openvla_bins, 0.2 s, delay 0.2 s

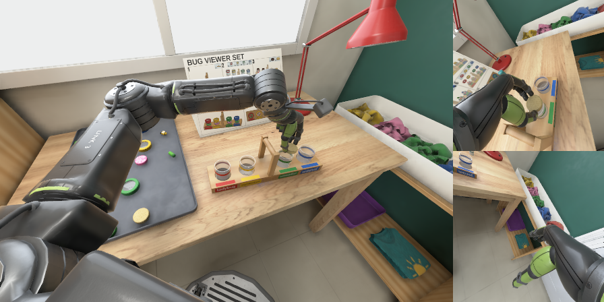R 497 246 138, 0 71 71, 47 -62 62, 96, tips 15 -12 123, 21 106 124, 4 106 125, -13 107 122, -28 104 102. L 192 -21 503, 13 78 61, -66 53 -54, 31, tips 15 -21 124, 24 -69 126, 6 -65 125, -10 -43 56, -22 -42 51. Base. Head 20 45. Camera 1192, 0 -71 -71

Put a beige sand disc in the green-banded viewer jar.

128 128 128 128 128 128 255 128 128 128 128 128 128 128 128 128 128 128 128 128 128 128 128 128 128 128 128 128 44 127 130 128 128 126 128 128 127 128 128 128 128 128 128 128 128 128 128 128 128
